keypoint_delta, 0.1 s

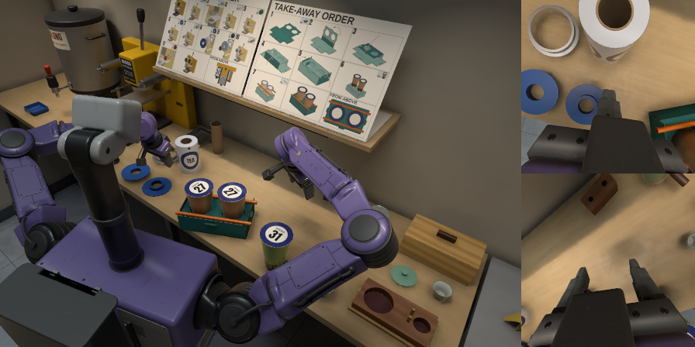R 132 699 821, 22 93 30, 52 15 -84, 70. L -326 763 1025, 20 93 32, 86 0 -51, 0. Base. Camera 867, 1 62 78, 100 -1 0

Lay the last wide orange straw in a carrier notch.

R508501494502501501507498504 L500500500 B500500500
